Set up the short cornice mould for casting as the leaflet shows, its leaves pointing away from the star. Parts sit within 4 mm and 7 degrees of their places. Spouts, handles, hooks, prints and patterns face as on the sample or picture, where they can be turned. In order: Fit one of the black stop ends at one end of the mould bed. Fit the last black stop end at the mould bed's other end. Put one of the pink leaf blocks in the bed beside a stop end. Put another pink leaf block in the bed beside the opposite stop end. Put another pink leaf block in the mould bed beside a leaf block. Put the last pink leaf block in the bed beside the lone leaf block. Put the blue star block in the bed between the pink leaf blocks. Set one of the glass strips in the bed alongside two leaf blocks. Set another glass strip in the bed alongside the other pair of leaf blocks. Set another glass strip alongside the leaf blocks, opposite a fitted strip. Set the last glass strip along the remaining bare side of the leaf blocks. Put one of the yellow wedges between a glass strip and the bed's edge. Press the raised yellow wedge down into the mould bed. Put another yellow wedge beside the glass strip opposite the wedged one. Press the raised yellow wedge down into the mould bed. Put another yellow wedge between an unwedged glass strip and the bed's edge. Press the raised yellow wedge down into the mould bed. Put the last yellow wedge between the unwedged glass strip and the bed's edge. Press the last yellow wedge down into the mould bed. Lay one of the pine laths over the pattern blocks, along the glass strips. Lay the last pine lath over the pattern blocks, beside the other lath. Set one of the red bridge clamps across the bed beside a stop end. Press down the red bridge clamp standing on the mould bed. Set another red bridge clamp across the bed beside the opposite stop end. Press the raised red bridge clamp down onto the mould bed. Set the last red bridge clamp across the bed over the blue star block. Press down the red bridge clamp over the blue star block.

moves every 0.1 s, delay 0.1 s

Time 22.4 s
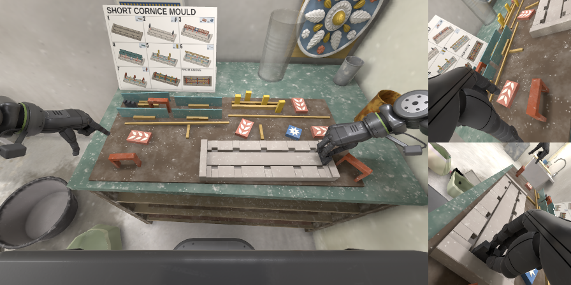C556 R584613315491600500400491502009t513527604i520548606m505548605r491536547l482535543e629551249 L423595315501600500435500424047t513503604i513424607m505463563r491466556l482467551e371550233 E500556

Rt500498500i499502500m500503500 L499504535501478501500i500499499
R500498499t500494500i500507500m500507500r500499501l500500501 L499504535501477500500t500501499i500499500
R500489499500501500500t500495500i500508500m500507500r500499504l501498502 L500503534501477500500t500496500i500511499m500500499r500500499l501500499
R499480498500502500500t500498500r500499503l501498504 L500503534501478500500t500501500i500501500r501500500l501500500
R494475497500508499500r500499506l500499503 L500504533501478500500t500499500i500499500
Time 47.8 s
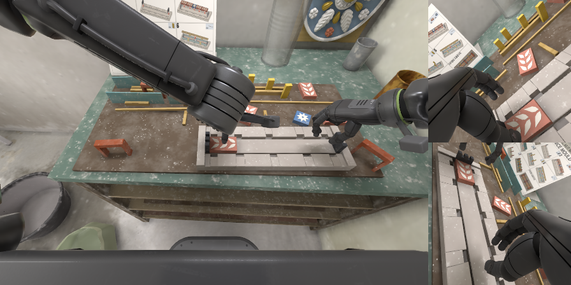C556 R566585310500600500430500571022t513522604i519556605m505557605r491534555l482533550e630552238 L507585316500600500496500400056t513495605i520426605m505427605r492466556l482467550e439506298 E500556

R502502511501496499500t500497500i500503500m500503500 L489499501500503500500e489495495
R506504523502491498500t500492500i500509500m500508500 L478496503500507500500e473494491
R509506540503486497500t500486500i500514500m500513500 L462493505500511500500e451498485
R512508551505482496500t500486500i500514500m500513500 L450491507500515500500e433504479
R514510559506480496500m500509500 L442491507500517500500e422511471
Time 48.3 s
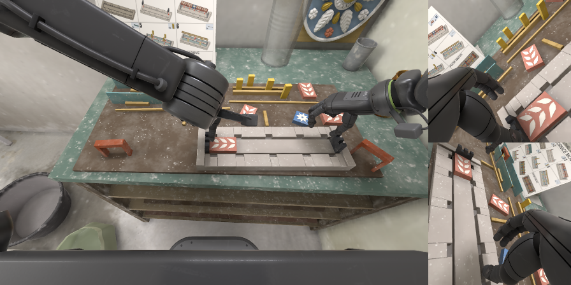C556 R568586317501600502424500565037t512515604i519564605m505564605r491534555l482533550e629549243 L501584317500600500489500401056t513495605i520426605m505427605r492466556l482467550e430505296 E500556

R516510562507478496500 L439490505500518500500e420516462
R516510562508478496500 L439490502500518500500e422523454
R517510562508478496500 L439489500500518500500e425535450
R517510562508478497500 L439489497500518500500e429550447
R516510562508478498500 L438490494500518501500e439556444
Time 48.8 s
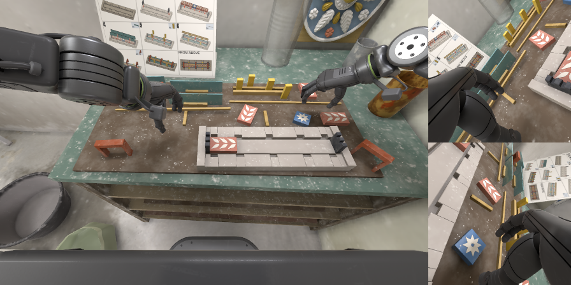C556 R576592347505599513406500533055t512506604i519573605m505573605r491534555l482533550e624543265 L473579320501600500460500408056t513495605i520426605m505427605r492466556l482467550e396513279 E500556

R516511561508479498500 L439491489499518501500e451556441
R515513558508480498500 L440490484499518501500e462554439
R512515546507484499500 L443491481500518500500
R508516531505489499500 L447494480500517500500
R504511516504494500500 L458501483499513501500
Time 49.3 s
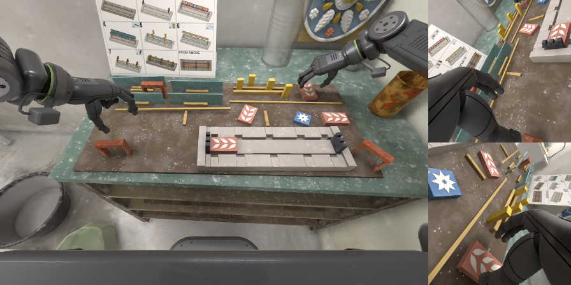C556 R583597372501597523400500504055t512505604i519573605m505573605r491534555l482533550e609546288 L447575314501600500437501422056t513495605i520427605m505427605r492466556l482467550e374538252 E500556

L470506488499509501500
L484506493
R501500499
R501500499
hold
